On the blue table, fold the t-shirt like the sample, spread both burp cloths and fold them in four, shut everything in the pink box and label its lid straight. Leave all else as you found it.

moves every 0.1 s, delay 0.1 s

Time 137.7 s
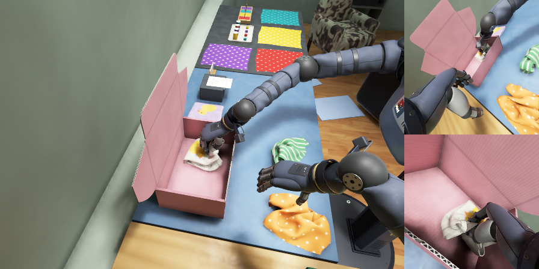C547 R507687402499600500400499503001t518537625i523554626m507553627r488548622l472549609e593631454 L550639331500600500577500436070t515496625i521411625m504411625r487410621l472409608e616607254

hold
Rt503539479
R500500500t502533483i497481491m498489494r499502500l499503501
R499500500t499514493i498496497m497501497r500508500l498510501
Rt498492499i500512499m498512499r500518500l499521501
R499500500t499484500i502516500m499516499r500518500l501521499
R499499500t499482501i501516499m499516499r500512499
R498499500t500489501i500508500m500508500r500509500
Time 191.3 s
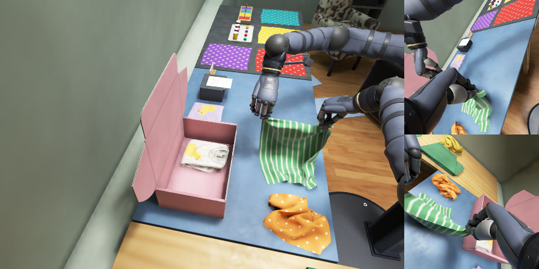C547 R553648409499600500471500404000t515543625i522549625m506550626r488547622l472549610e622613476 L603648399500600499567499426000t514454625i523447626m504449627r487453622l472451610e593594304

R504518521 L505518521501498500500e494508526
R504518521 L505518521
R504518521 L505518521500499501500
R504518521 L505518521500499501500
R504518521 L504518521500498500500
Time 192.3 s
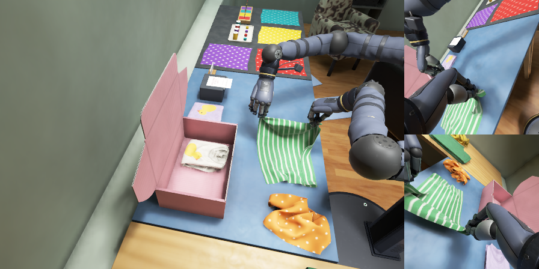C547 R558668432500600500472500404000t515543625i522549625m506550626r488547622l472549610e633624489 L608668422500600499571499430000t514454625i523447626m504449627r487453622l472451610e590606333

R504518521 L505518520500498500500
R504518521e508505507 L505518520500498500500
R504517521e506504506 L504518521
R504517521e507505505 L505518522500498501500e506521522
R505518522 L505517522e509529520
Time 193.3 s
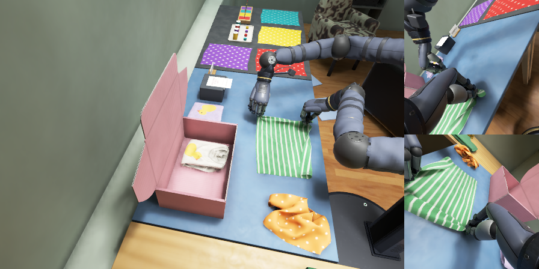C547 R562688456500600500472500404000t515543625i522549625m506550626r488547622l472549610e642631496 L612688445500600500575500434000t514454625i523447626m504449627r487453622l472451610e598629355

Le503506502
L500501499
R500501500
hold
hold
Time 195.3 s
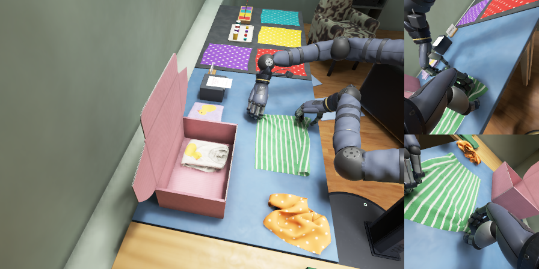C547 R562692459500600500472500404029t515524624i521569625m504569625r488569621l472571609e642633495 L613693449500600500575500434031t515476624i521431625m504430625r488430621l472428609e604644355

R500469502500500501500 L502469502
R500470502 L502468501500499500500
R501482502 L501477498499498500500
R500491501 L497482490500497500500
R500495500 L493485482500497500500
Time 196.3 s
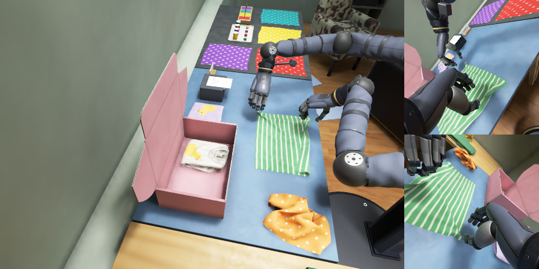C547 R563680460499600500472500404029t515524624i521569625m504569625r488569621l472571609e643628498 L608674434500600501580501441031t515476624i521431625m504430625r488430621l472428609e597637344

R501499501 L485497465500496500500
L486499467499495499500
R501499500 L486500470499495499500
R501499500 L485501473499495499500e499498473
L483502473499494498500e499495473
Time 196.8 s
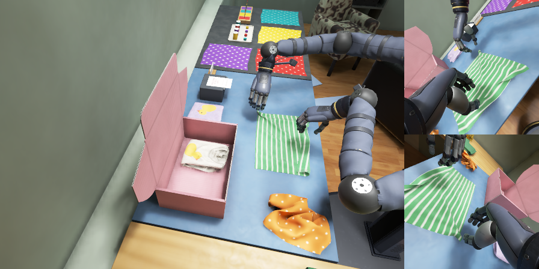C547 R563679460499600500472500404029t515524624i521569625m504569625r488569621l472571609e644628498 L600673415500600500585500448031t515476624i521431625m504430625r488430621l472428609e595637326

L482503473499494498500
R501499500 L481504473499494499500
L481505473499494499500
L480506474499495499500
R501500500 L479508474499495499500
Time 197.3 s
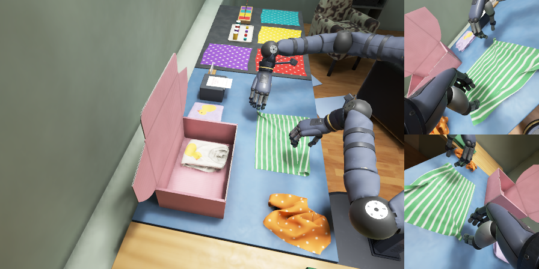C547 R563679460500600500472500404029t515524624i521569625m504569625r488569621l472571609e644628498 L590675400503600499590497457031t515476624i521431625m504430625r488430621l472428609e596636311

L479509476499495499500
L487505485500497499500
hold
R500500501 L500500500
hold
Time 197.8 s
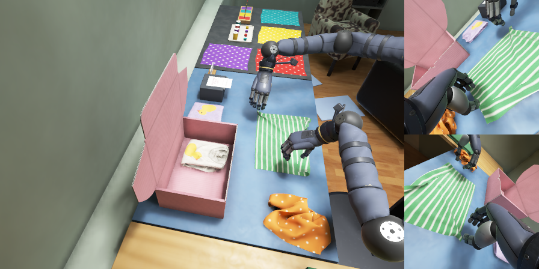C547 R563679460500600500472500404029t515524624i521569625m504569625r488569621l472571609e644628499 L583678391505600498593495463031t515476624i521431625m504430625r488430621l472428609e598636302

hold
hold
L500505500500497500500t500493500i500508500m500508500r500508500l500509500
L499511501500495500500t500489500i500511500m500511500r500511500l500511500
L498514502500495500500t500497500i500501500m500501500r500505500l501505500e501505505
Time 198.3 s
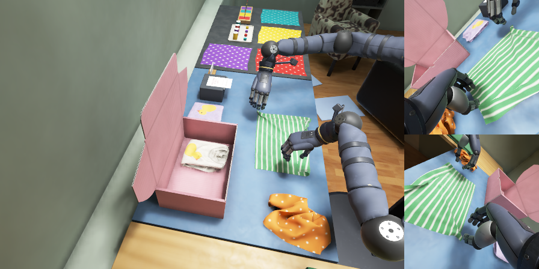C547 R563679461500600500472500404029t515524624i521569625m504569625r488569621l472571609e644628499 L583679391505600498594495466023t515473624i521435625m504434625r488434622l472433609e598637302

L498514501500496501500t501485496i500507498m500503499r500505500l501504500e501504504
L499514501500496500500t500497500i500503500m500504500
L499513501500496500500t499499501m500505500l500502500
L499513500500497500500t499503501m500501500
L499514500t501485495i499509497m500504498
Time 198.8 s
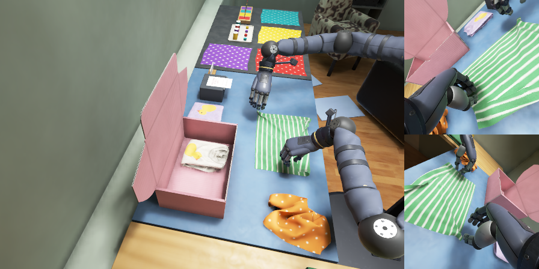C547 R563679461500600500472500404029t515524624i521569625m504569625r488569621l472571609e644628499 L581687392505600499596495473009t515465624i521441625m504441625r488441622l473439609e599641304

L500514500t500501500i500501500m500500501
L500512500t501494498i500504498m500502499
L500507500t500507503i501496501m500499501
L500503500i500497501
Lt499505502
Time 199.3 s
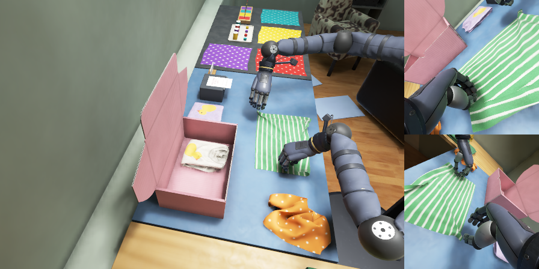C547 R563679461500600500472500404029t515524624i521569625m504569625r488569621l472571609e644628499 L581693392505600499596495474003t516461623i521444624m504442625r488441622l473439609e600644304

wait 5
L501501500
hold
L500500500
hold
hold
hold
L501500499t500508500i500492500m500492500r500492500l500492500
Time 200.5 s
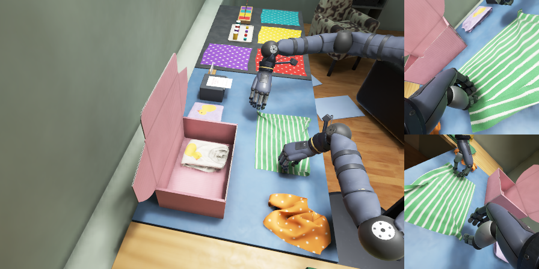C547 R563679461500600500472500404029t515524624i521569625m504569625r488569621l472571609e644628499 L581693392505600499596495474008t515464625i521442625m504442625r488441622l473439609e601644304

L502500499t500516500i500484500m500484500r500484500l501488501
L503501499t500523500i500479500m500479500r500479500l499480501
L503500499t500526500i500475500m500477500r500476500l499478499
L503500499t500527500i500474500m500476500r500480501l500478496
L503500500t501522499i500475499m500470499r500475500l501482494
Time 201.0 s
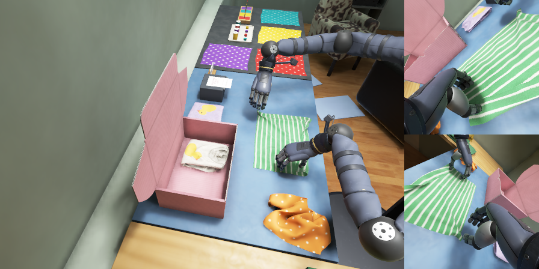C547 R563679461500600500472500404029t515524624i521569625m504569625r488569621l472571609e644628499 L582693391505600499596495474062t515492625i521414626m504416626r488414622l472413610e601644304

L503501499t500517497i500487499m500473498r500482499l500488495
L503501499i500493499m500479497l499492496
L503500499t500504499
L503500500m501500500
L504500500m500508502
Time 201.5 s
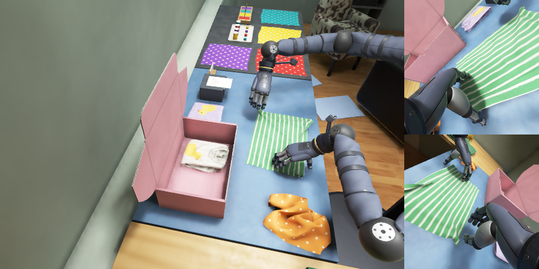C547 R563679461500600500472500404029t515524624i521569625m504569625r488569621l472571609e644628499 L584693391505600499596495474096t515513623i521395625m504383623r488393621l472396603e601645304

L504500499t500499500m500509502
L503500499m500507501
L503501499m500505501
L503500499
L504500499m500503501
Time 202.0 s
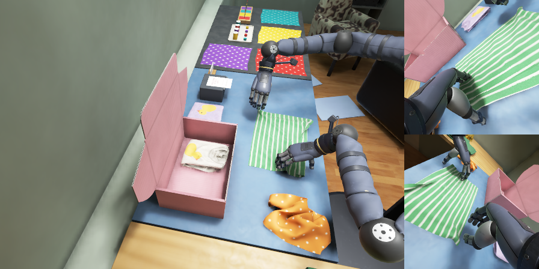C547 R563679461500600500472500404029t515524624i521569625m504569625r488569621l472571609e644628499 L586693391505600499596495474096t515512623i521396625m504392625r488393621l472396602e601645304

hold
L503500500m500502500
L504500499
L504500499
L503500499
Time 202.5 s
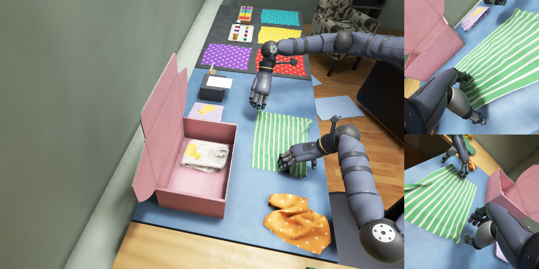C547 R563679461500600500472500404029t515524624i521569625m504569625r488569621l472571609e644628499 L588693390505600499596495474096t515512623i521396625m504394625r488393621l472396602e602645303

L503501500
L503500500
L503500499m499501501
L503500499
L503500499
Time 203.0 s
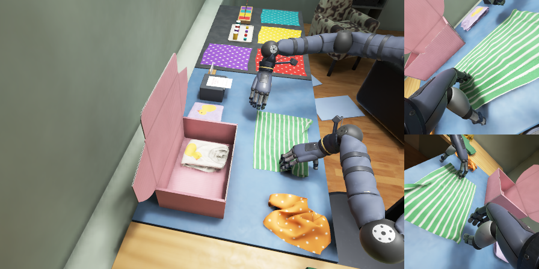C547 R563679461500600500472500404029t515524624i521569625m504569625r488569621l472571609e644628499 L589693390505600499596495474096t515512623i521396625m504394625r488393621l472396602e602646303

L503501499
L503501499
L504500499m501501500
L504500499
L503500500
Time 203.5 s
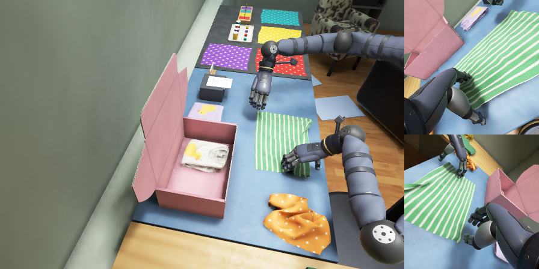C547 R563679461500600500472500404029t515524624i521569625m504569625r488569621l472571609e644628499 L591693390505600499596495474096t515512623i521396625m504394625r488393621l472396602e602646303

L503500500
L503500500
L503500499
L503500499
hold
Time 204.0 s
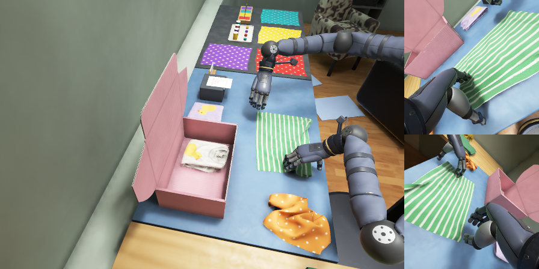C547 R563679461500600500472500404029t515524624i521569625m504569625r488569621l472571609e644628499 L592693390505600499596495474096t515512623i521396625m504394625r488393621l472396602e602647303

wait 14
Lm499500500
hold
hold
hold
hold
hold
Lm501500499
hold
Lm501500500
hold
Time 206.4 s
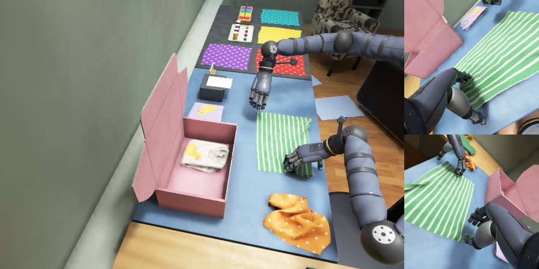C547 R563679461500600500472500404029t515524624i521569625m504569625r488569621l472571609e644628499 L593693389505600499596495474096t515512623i521396625m504394625r488393621l472396602e602647303

L500500500
hold
L500499500t500489502i500505501m500506501r500506500l501504502
L500496500500500501500t500482502i500512501m500513501r500513500l501509505
L500492500t500484501m500512500r500512500
L500491501500500501500t500489500i500507499m500511500r500512500l500506503
L500491501500500501500t500489500i500507499m500511500r500513500l500508503
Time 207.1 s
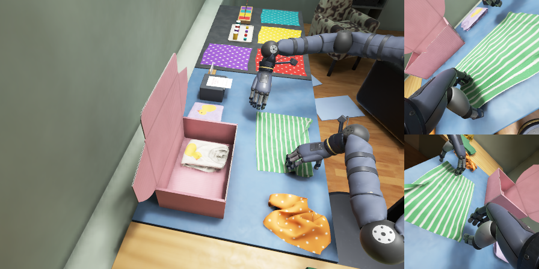C547 R563679461500600500472500404029t515524624i521569625m504569625r488569621l472571609e644628499 L593691389504600499596496474075t515496625i521407626m504405626r488405621l472404606e602646303

L500492501501500501500t500486500i500510500m500512500r500512500l500509502
L500493502501500502500t500487500i500510500m499512500r500512500l500511501
L500494502t500490500i500511500m499512500r500512500l500512500
L500494502500500501500t500492500i500511500m500513500r500512500l500512500
L500495502500500501500t500498500i500512500m500506500r500505500l500511500
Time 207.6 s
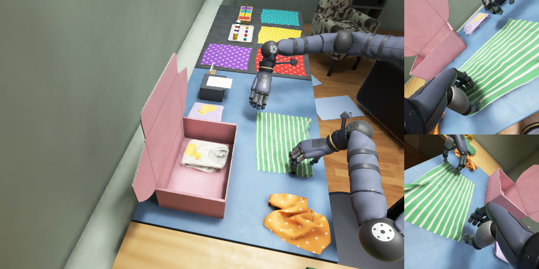C547 R563679461500600500472500404029t515524624i521569625m504569625r488569621l472571609e644628499 L592687390501600500597498474042t515479625i521421626m504423626r488424622l473419609e601645304

L500497502t500497500i500506500m500505500r500504500l500505500
L499498503500500501500t500497499i500503499m500503499l500503500
L499498504t501486496i500506498m500506498
L498499505t500499500i500501500m500501500
L497499506l500501500
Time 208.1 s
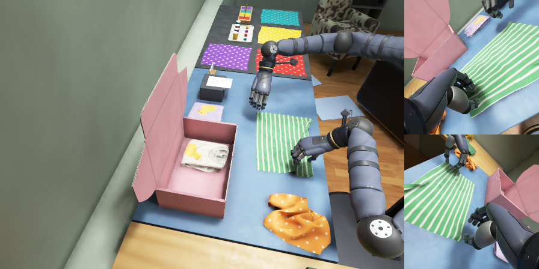C547 R563679461500600500472500404029t515524624i521569625m504569625r488569621l472571609e644628499 L592685392500600500597500474022t515471623i521433625m504433625r488432621l472429609e601645306

L497499507
L497499508
L497499507
L497499506t500501500
L498500505
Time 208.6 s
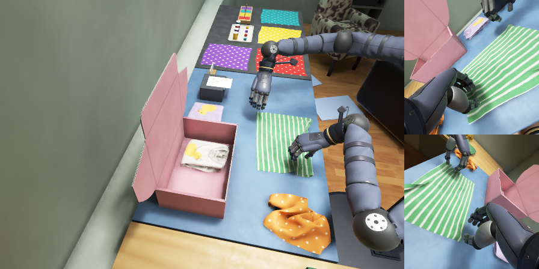C547 R563679461500600500472500404029t515524624i521569625m504569625r488569621l472571609e644628499 L590685396500600499597500474025t515473624i521433625m504433626r488432621l472430609e600645310

L498502504
L498504504
L498505504
L498506503
L498506502
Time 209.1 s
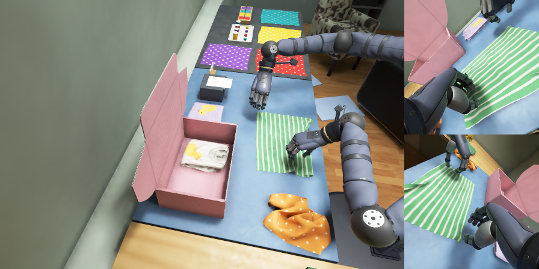C547 R563679461500600500472500404029t515524624i521569625m504569625r488569621l472571609e644628499 L589686398500600499597500474026t515474624i521433625m504433626r488432621l472430609e600646312

L499504501
hold
hold
L500501500
L500505500e499499499
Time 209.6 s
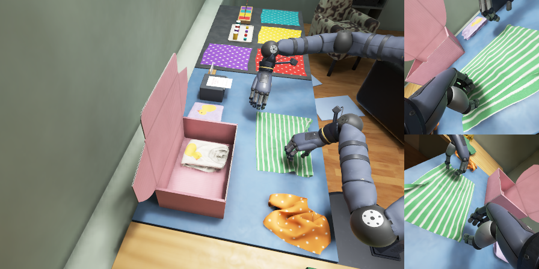C547 R563679461500600500472500404029t515524624i521569625m504569625r488569621l472571609e644628499 L588688399500600500597500474026t515474624i521433625m504433626r488432621l472430609e600646312

L501509500501501500500
L500510500
L500510499
L500507500
hold
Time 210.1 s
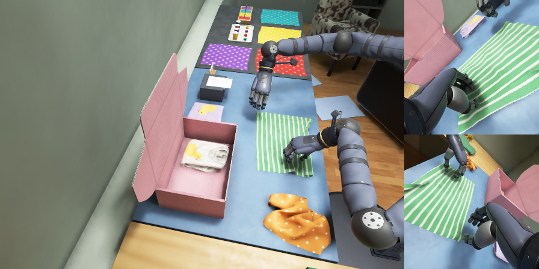C547 R563679461500600500472500404029t515524624i521569625m504569625r488569621l472571609e644628499 L589693399500600500596500473026t515474624i521433625m504433626r488432621l472430609e601647311

L501500500
hold
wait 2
L500501500
hold
L500501500
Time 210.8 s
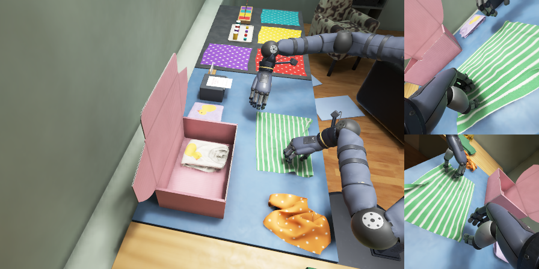C547 R563679461500600500472500404029t515524624i521569625m504569625r488569621l472571609e644628499 L589693399500600500596500473026t515474624i521433625m504433626r488432621l472430609e601648311

L500501500
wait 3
L501501500t500508500i501491500m500490500r500492500l500492500
L502501499t500516500i501480499m500481499r500487500l500484500
L503501499t500524500i501470498m501471498r500481501l500482500
L503501499t501533498i500467497m501466497r500476500l500482496
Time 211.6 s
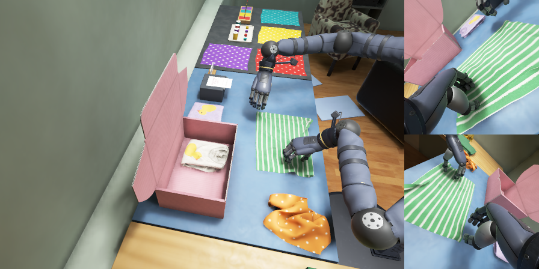C547 R563679461499600500472500404029t515524624i521569625m504569625r488569621l472571609e644628499 L589693399500600501596500473041t515480624i521424625m504424625r488425622l472422610e601648311

L503500499t501533495i499484500m500479499r500478500l500486495
L503500499t501524493i499498501m500493501l500488495
L502500500t500505499i500503502m499502502r500494499
L502501500t499494503
L503501500t499491504i500499500m500502501
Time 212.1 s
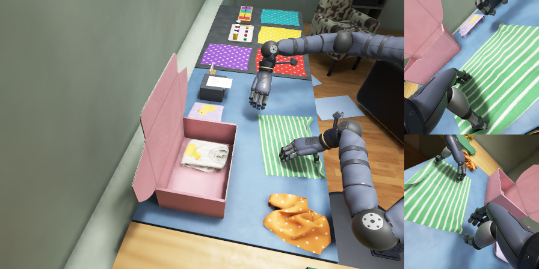C547 R563679461500600500472500404029t515524624i521569625m504569625r488569621l472571609e644628499 L590694398500600500596500473096t516519620i521398625m504395625r488397622l472398604e601649311

L503502499t500494502
L503502499t500497501m500503501
L504501499t500493502i500505502m500504501r500506500l500504502
L504501499t500486503i500509502m500507501r500507500l500505503
L503502499t500486503i500509502
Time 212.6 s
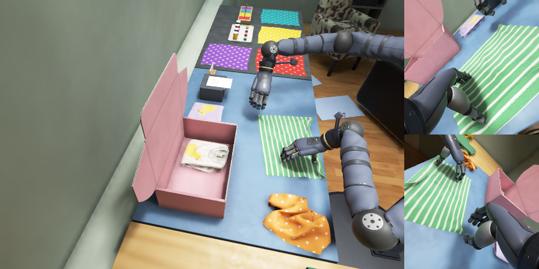C547 R563679461499600500472500404029t515524624i521569625m504569625r488569621l472571609e644628499 L592694398499600501596501473096t515509624i521398625m504395625r488398621l472399604e602649311

L503502499t500492502i500504500r500503500l500503501
L503502499t501498501r500502500l500502501
L502501499t501502500i500499499
L503501499t501504499i500498499r500501500
L503501499t500504499i500498500
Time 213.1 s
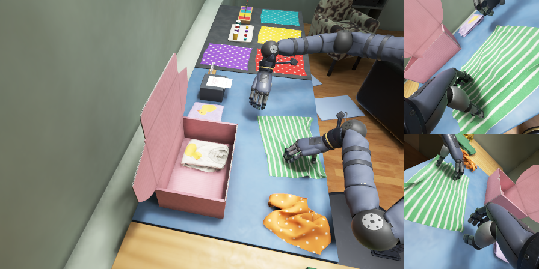C547 R563679461500600500472500404029t515524624i521569625m504569625r488569621l472571609e644628499 L593693398500600500596500473082t515500626i521405626m504400626r488404621l472405607e602649311

L503500499t500504499i500498500r500501500
L503500499
L503500499r500501500
L503500500t500502500
L503499500
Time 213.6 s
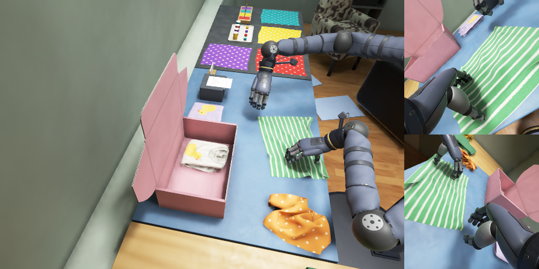C547 R563679461500600500472500404029t515524624i521569625m504569625r488569621l472571609e644628499 L595693398500600501596500473089t515505625i521403626m504400626r488405621l472405607e602650311

L503500499
L503500499
Lm500499500
L502500500
L502500500
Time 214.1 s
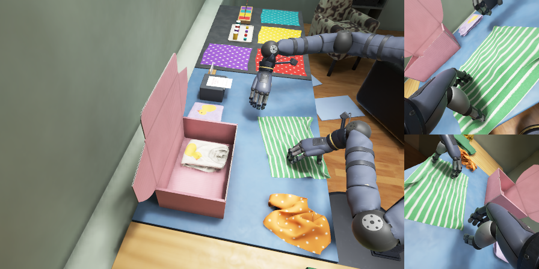C547 R563679461500600500472500404029t515524624i521569625m504569625r488569621l472571609e644628499 L596693397500600500596500473090t515506625i521403626m504400626r488406621l472405607e602650311

L502500500
hold
hold
Lt500501500
L502500499
L505500499499500498500i500499499m500501499
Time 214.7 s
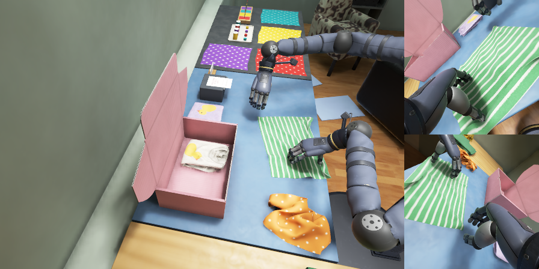C547 R563679461500600500472500404029t515524624i521569625m504569625r488569621l472571609e644628499 L597693397500600500596500473091t515507625i521403626m504399626r488406621l472405607e602651311

L507500498
L508500498499500498500
L509500498499500498500l500501500
L509501499r500501500
L509501499t500499500i500501500
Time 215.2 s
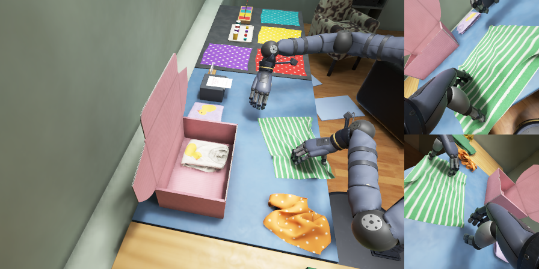C547 R563679461500600500472500404029t515524624i521569625m504569625r488569621l472571609e644628499 L601693396503600499596497473091t515507624i521402625m504400625r488406621l472405607e603651312

L509501498
L509501498
L509501498m500502501r500501500l500500501
L509501498t500503499i500494500m500497501r500492500l500494498
L508501498l500492496
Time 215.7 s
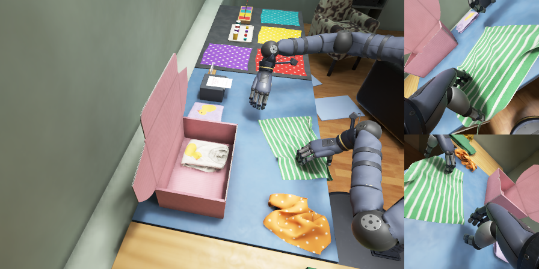C547 R563679461500600500472500404029t515524624i521569625m504569625r488569621l472571609e644628499 L605693396503600499596497473090t515506625i521403625m504399625r488407621l472405607e604653312

L507501498r500492500
Lr500496500
hold
L500501500m501502500
Lm501503500
